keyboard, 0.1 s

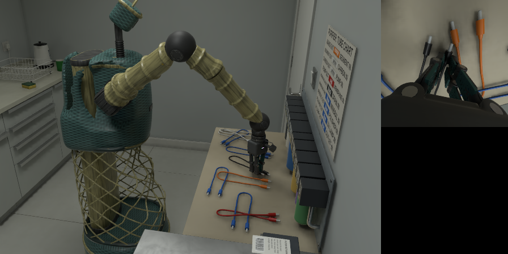R 304 822 1348, 1 100 -3, -80 -1 -61, 13. Base. Camera 1688, 0 41 91, 100 0 0

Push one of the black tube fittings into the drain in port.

> a1 r23 w2 q2 x12
